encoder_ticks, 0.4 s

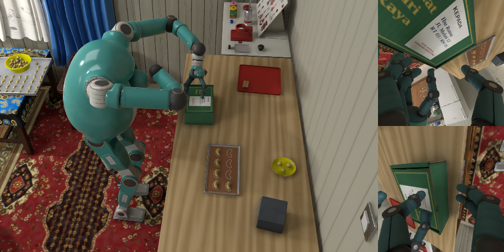R joints 96 23 -87 123 -125 94 123, 344 42 100, 47 2 -88, -88 1 -47, 61, tips 0 -40 146, 12 38 147, -12 38 147. L joints 66 60 -54 110 -79 62 18, 423 72 137, -4 -61 -80, 79 -50 34, 87, tips 0 49 146, 12 -62 145, -12 -48 147. Torso joints 474. Base. Camera 506 -1560 1573, -5 70 -71, 100 7 0
3143,2307,1059,3452,630,3117,3445,61,0,-40,146,12,38,147,-12,38,147,2798,2735,1432,3303,1145,2757,2250,87,0,49,146,12,-62,145,-12,-48,147,474,0,0,2048

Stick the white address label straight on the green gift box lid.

3159,2458,1119,3559,695,3118,3394,61,0,-39,146,12,38,147,-12,38,147,2776,2849,1506,3308,1261,2812,2160,81,0,50,146,12,-49,147,-12,-48,147,475,0,0,2048
